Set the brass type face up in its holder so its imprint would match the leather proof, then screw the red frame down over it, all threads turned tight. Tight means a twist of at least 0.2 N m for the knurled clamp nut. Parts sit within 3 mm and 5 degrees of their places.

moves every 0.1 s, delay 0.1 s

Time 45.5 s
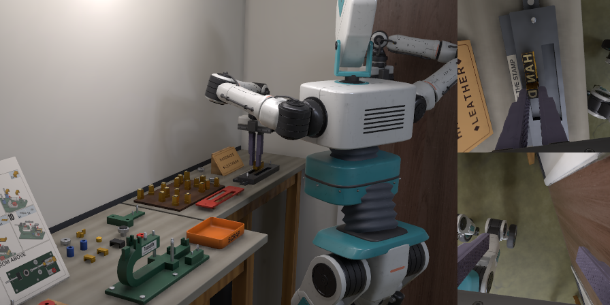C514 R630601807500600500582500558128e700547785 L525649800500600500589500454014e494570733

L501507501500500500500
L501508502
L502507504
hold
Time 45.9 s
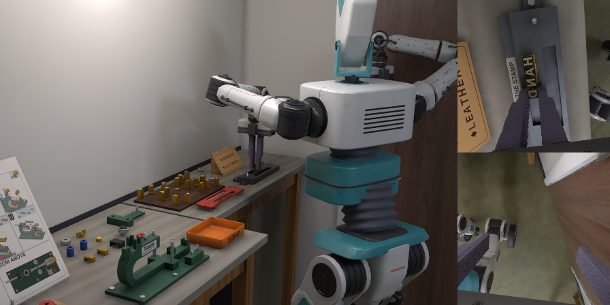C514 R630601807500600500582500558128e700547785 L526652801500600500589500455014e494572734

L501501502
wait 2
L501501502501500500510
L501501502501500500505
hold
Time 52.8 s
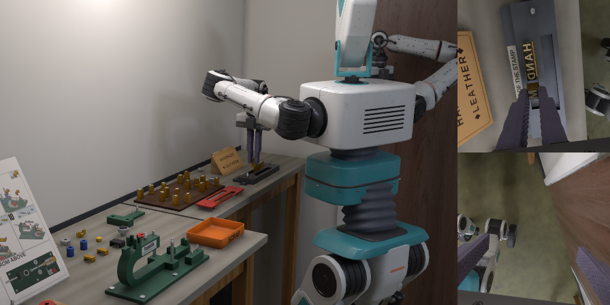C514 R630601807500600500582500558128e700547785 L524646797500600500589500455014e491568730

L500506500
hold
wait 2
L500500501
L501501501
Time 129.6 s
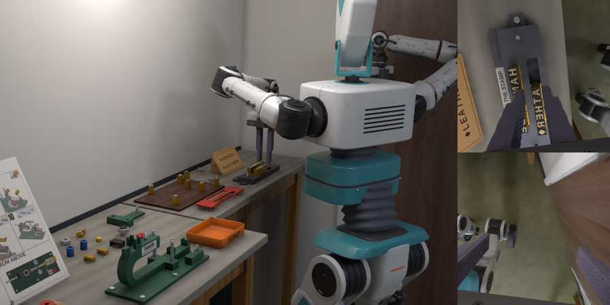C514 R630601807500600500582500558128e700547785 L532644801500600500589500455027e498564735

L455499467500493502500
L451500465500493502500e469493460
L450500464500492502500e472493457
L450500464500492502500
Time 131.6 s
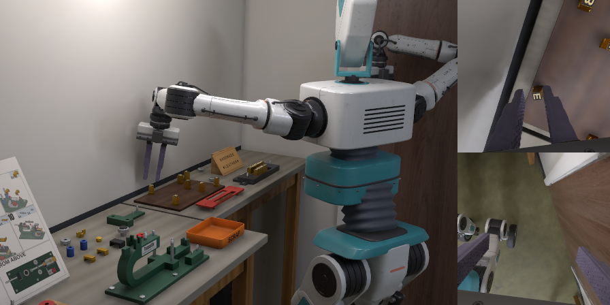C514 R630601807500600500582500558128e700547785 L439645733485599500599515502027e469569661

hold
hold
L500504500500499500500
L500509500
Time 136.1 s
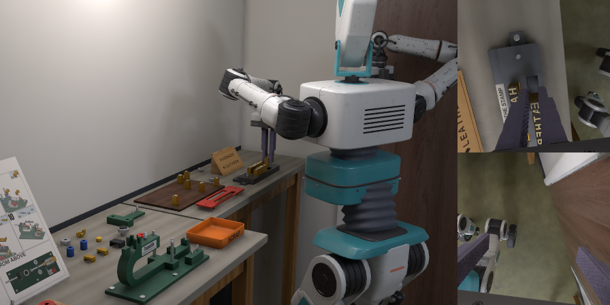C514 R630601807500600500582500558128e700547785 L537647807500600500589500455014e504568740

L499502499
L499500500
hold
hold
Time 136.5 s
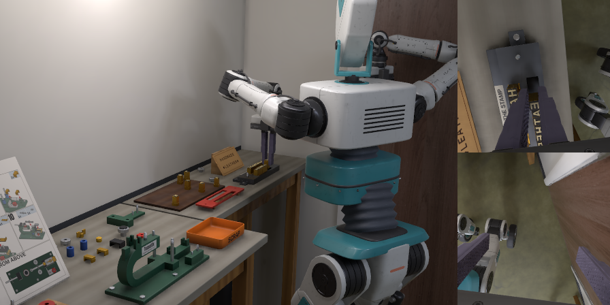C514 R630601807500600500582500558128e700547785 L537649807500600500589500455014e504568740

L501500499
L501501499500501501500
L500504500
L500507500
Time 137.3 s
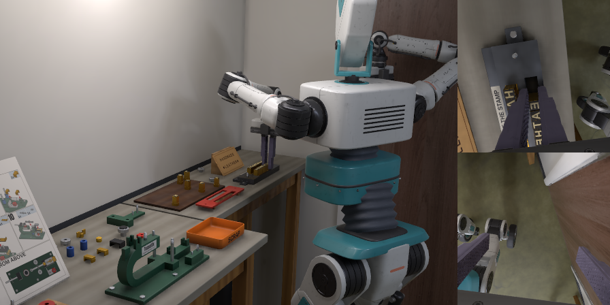C514 R630601807500600500582500558128e700547785 L537652806500600500589500454014e504570740

hold
L500501500500500500510
L500501500500500500505
hold
hold
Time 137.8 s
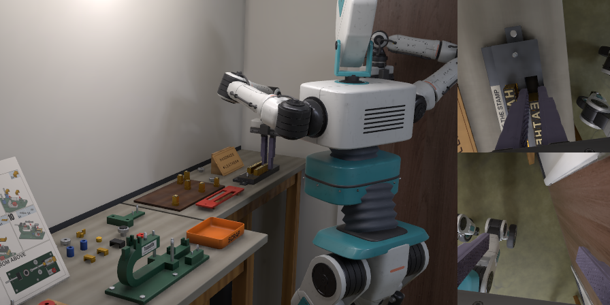C514 R630601807500600500582500558128e700547785 L537652806500600500589500454014e503570740

hold
hold
L500498500
L500492500
L500484500
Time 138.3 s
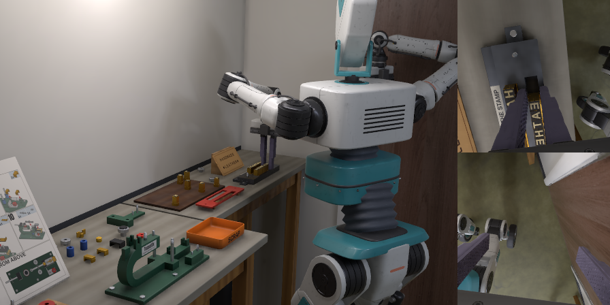C514 R630601807500600500582500558128e700547785 L537653806500600500589500454019e503570740

L499473500500499500500
L497468499500497500506
L490476495500488500500
L481488491499478499500
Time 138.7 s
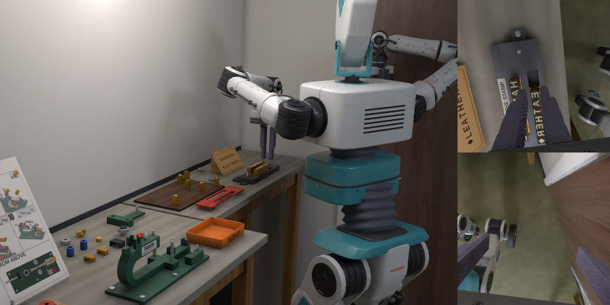C514 R630601807500600500582500558128e700547785 L536642806500600500590501456019e503564739

L469496486499466499500
L460499482500456499500e475490476
L456499480501450499500e474489472
L454500479500448499500e475492471
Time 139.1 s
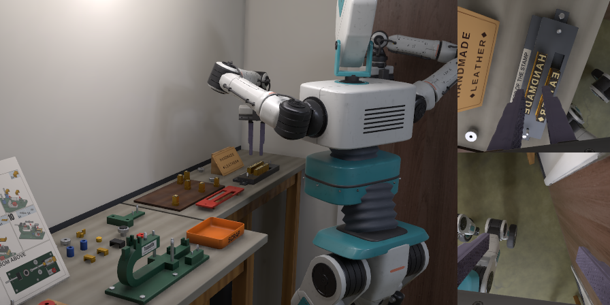C514 R630601807500600500582500558128e700547785 L523639800501600500600499504025e494560731

L453500479500448499500e477493471
L454500480500447499500e480494471
L454500480500447499500e483495472
L453500480501448500500e485494472
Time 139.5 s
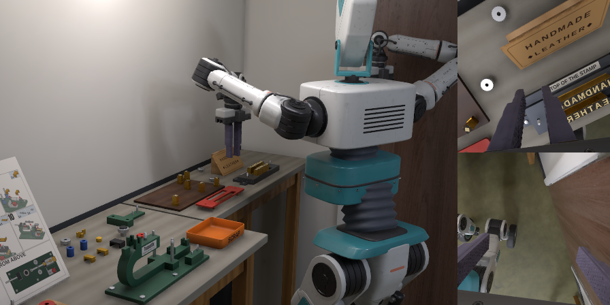C514 R630601807500600500582500558128e700547785 L505638792502600502573497568025e484557717

L453500479501448500500
L453500479500448500500
L456500480500450500500
L459500482500454501500
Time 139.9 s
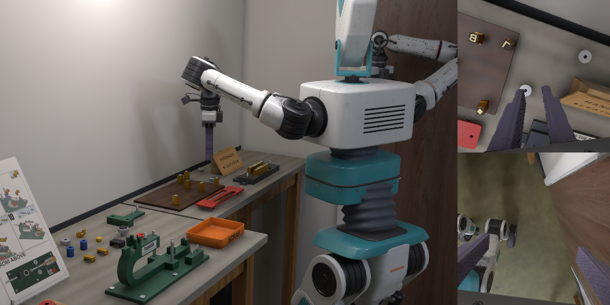C514 R630601806500600500582500558128e700547785 L481639781500600504490496599025e478555705

L465500485500462501500e494504486
L473501488500470501500e494507489
L483509493500481501500e496506495
L491517497500490500500
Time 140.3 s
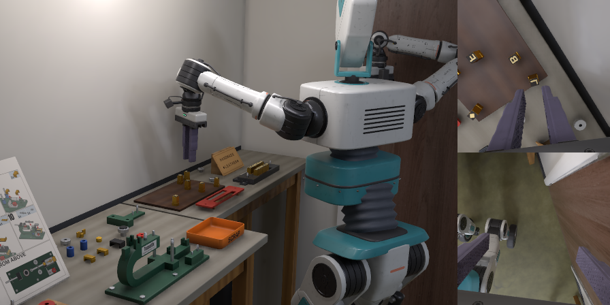C514 R630601807500600500582500558128e700547785 L466639774497600504436495576025e475557698

L497518499
L499513499
L500507500500500501500
L501502500
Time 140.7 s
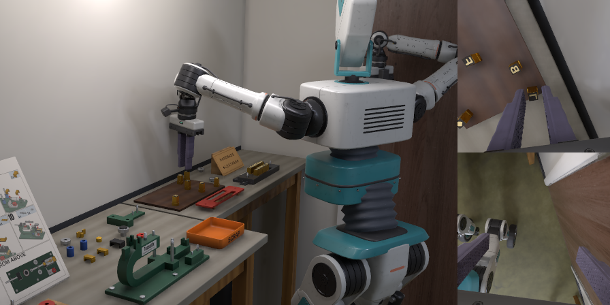C514 R630601807500600500582500558128e700547785 L463646773497600504429495570025e474560698

hold
hold
L500506500
L500513500500501500500
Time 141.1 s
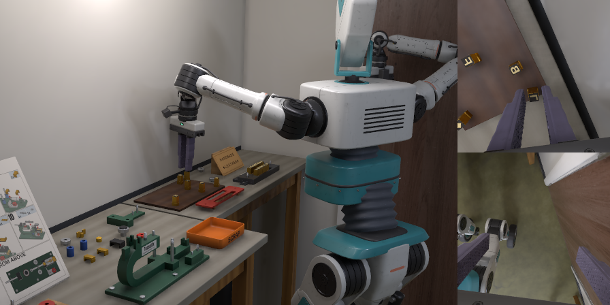C514 R630601807500600500582500558128e700547785 L464646773496600504429495570025e474560698

L500516500
L500514501500501500475
L500507501
L500502500
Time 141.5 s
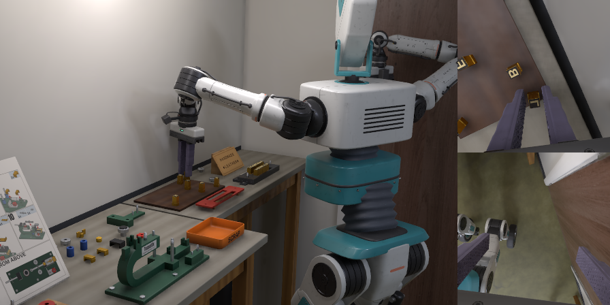C514 R630601807500600500582500558128e700547785 L464652773496600504430495571025e473562699

hold
hold
hold
L500499500
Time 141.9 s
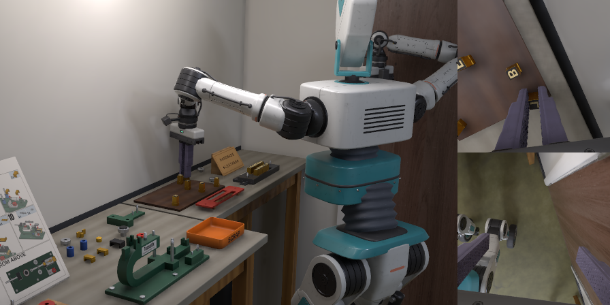C514 R630601807500600500582500558128e700547785 L464653773496600504430495571014e473563699

L500492500
L500482500
L500469500
L501461501500501500500
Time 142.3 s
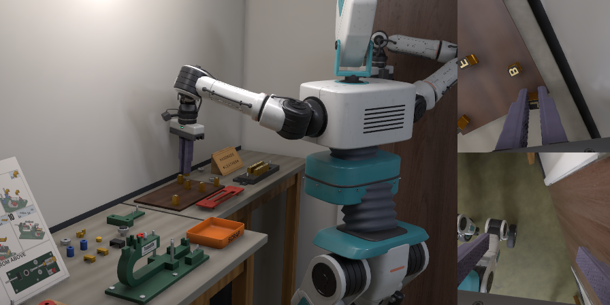C514 R630601807500600500582500558128e700547785 L464647773496600504430495571014e473561699

L507467503500507499500
L515480507499515499500
L526491513499528500500
L538497519499540500500e508497517
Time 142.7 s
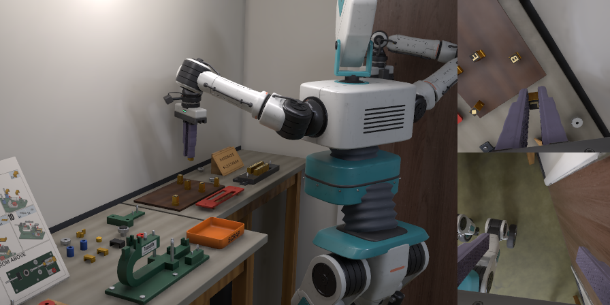C514 R630601806500600500582500558128e700547785 L468635776497600504443495582014e475556698

L545500522499548500500e510499523
L549500524499552500500e511502526
L550500524499554500500e513504528
L550500524500554499500e515505530
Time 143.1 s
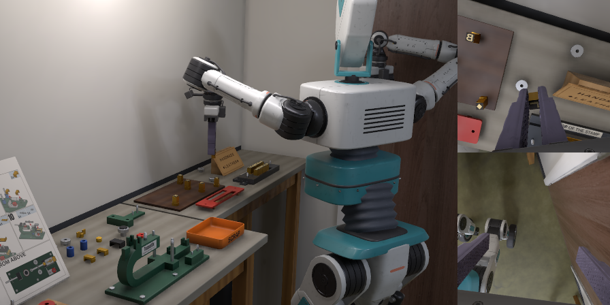C514 R630601807500600500582500558128e700547785 L489635785500600503515497599014e479556708

L550500524500554500500
L550500524500554500500
L550500525499554500500
L549500524500554501500
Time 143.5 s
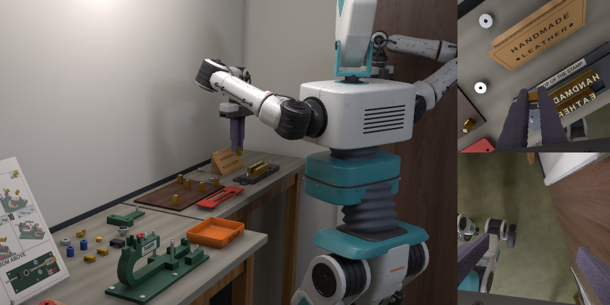C514 R630601807500600500582500558128e700547785 L511635796502600501584498555014e487558722

L547500523501552501500
L543500522501548501500
L536501518500541500500
L528502515500532500500
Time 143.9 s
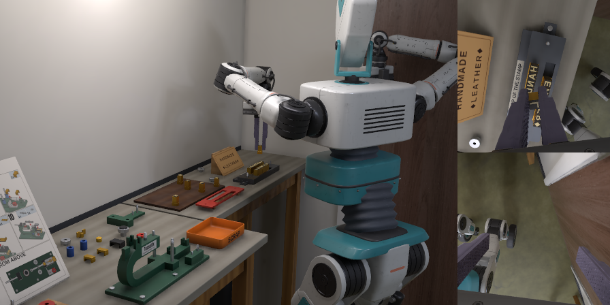C514 R630601807500600500582500558128e700547785 L532635806500600500598500481014e500562736

L518510509501521500500
L510517505501511500500
L504518502
L501515500500501500500
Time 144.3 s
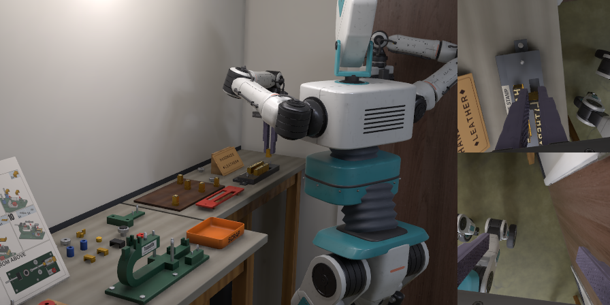C514 R630601807500600500582500558128e700547785 L539640810500600500589500454014e507566742

L499514500
L499514500
L500513500
L500511500
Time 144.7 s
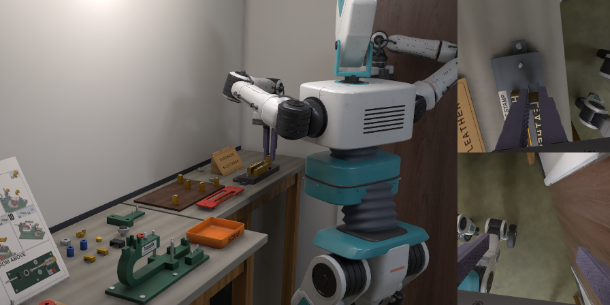C514 R630601807500600500582500558128e700547785 L539646810500600500589500454014e507570742

L500506500
hold
hold
L500500499
L500501498
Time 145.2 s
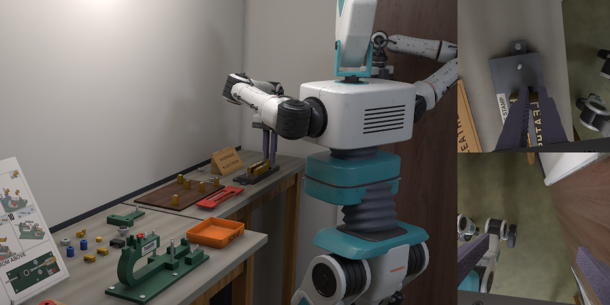C514 R630601807500600500582500558128e700547785 L539649810500600500589500454014e507571743

L500504498
L500507499
L499508498
L498507496
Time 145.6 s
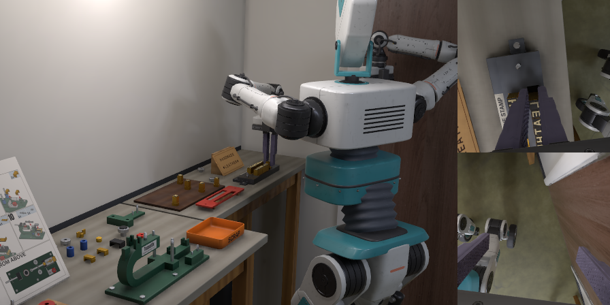C514 R630601807500600500582500558128e700547785 L539651809500600500589500454014e507572742

L499504497
hold
hold
L500501500500500500510
L500501500500500500505
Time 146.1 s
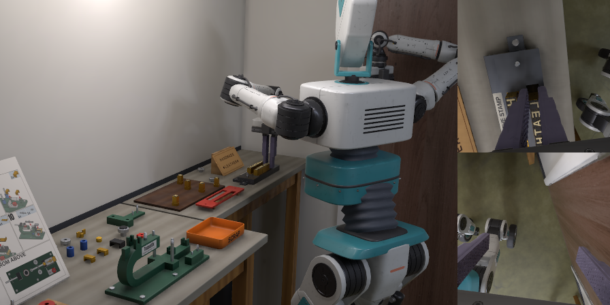C514 R630601807500600500582500558128e700547785 L538652809500600500589500454014e505572742

hold
hold
L500496500
L500489500
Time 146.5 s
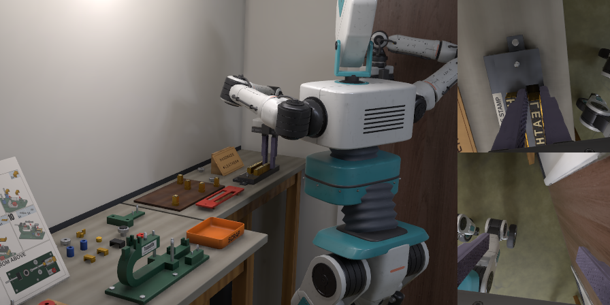C514 R630601807500600500582500558128e700547785 L538652809500600500589500454019e506573742

L498483498500499500505e499486497
L495478496e496485495
L489481488500498500500e487486489
L479491477500497500500e474490480
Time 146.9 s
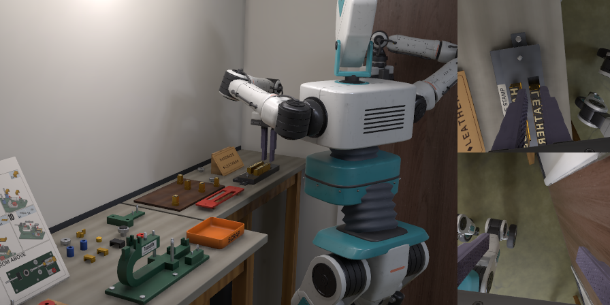C514 R630601807500600500582500558128e700547785 L537644807500600500589500455019e505568741

L469498468500496500500
L464500462499495500500
L462501459499494500500
L461501458499494499500
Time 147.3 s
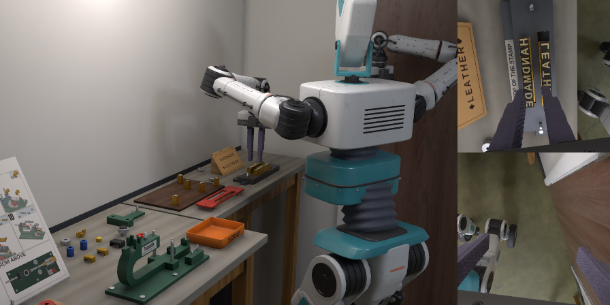C514 R630601807500600500582500558128e700547785 L523643792499600500592501462024e490564728

L461501458499494500500
L461501459499494500500
L462501460499495500500e479497454
L464501462499495500500
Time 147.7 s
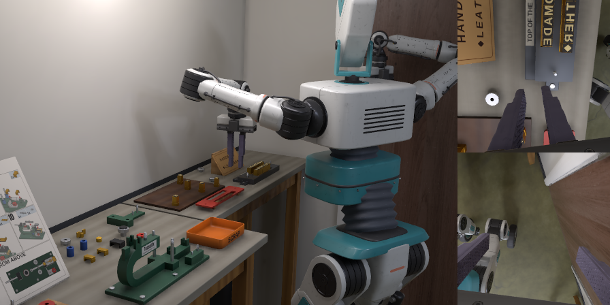C514 R630601807500600500582500558128e700547785 L505644774500600501596500470024e476564708

L470501468499496500500
L477502475499497500500
L485504484
L493506493500499501500
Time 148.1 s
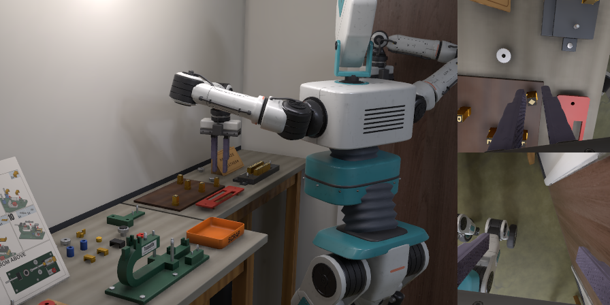C514 R630601807500600500582500558128e700547785 L493644760500600500597500476024e470564691

L498506498
hold
L500501500
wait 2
L500507500
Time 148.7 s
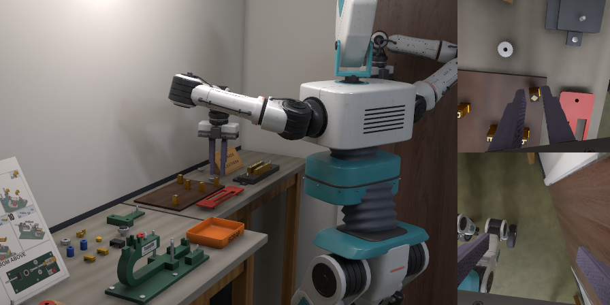C514 R630601807500600500582500558128e700547785 L492646759500600500597500476024e470566688

L500514500499500499500
L500515500
L500512500500501500476
L500507500
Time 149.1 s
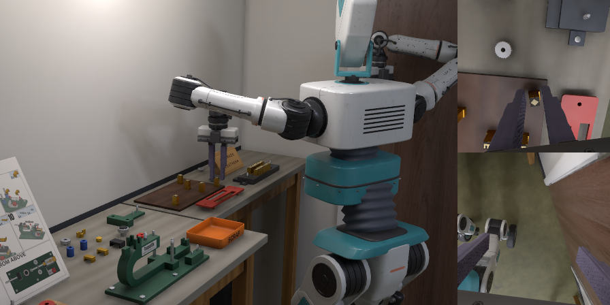C514 R630601807500600500582500558128e700547785 L492651759501600499597499476024e470568690

L500502500500500500500
hold
hold
hold
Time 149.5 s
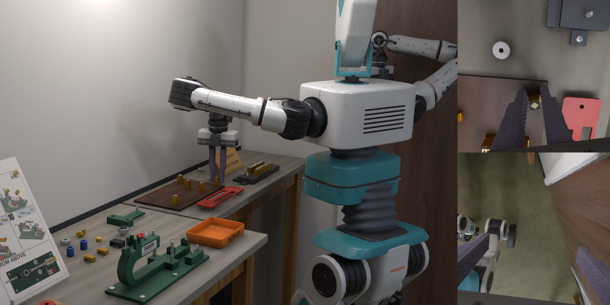C514 R630601807500600500582500558128e700547785 L492653759500600499597499476014e469568690

L500498500
L500492500
L500483501
L501474502
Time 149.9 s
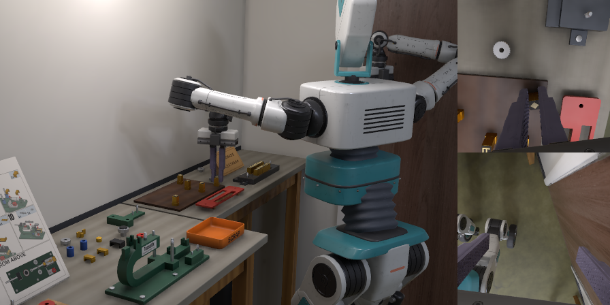C514 R630601807500600500582500558128e700547785 L492651759500600499597499476014e470568689

L504469504
L514477515500502500500e507485516
L524490526500504500500
L533498537500505500500
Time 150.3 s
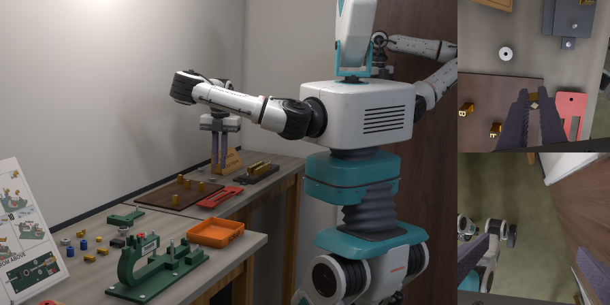C514 R630601806500600500582500558128e700547785 L494641761501600500597499475014e471563692

L539500544500505500500
L542500546500505500500
L542500546501506500500
L541500547502506500500
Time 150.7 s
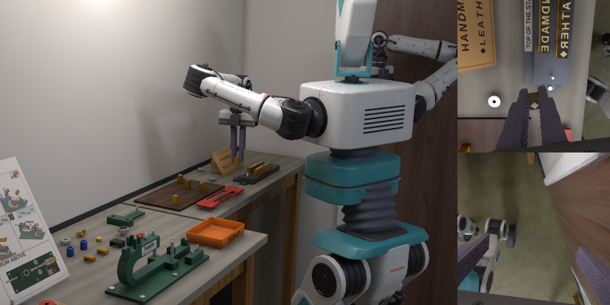C514 R630601807500600500582500558128e700547785 L511640781500600498594499467014e480562714

L541500547502505500500
L540500545501505500500e542504541
L537501542501505500500e544504536
L530501535501505500500e538507527
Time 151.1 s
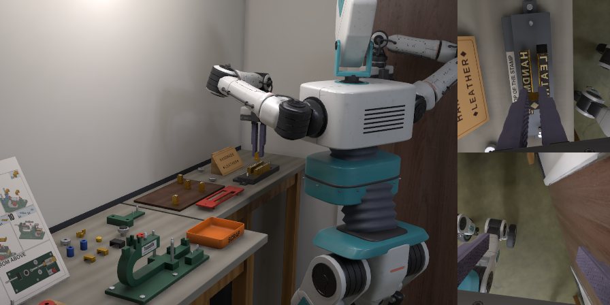C514 R630601807500600500582500558128e700547785 L530640801500600499591499459014e497564734

L522502526501504500500
L512506515
L504510505
L500513501
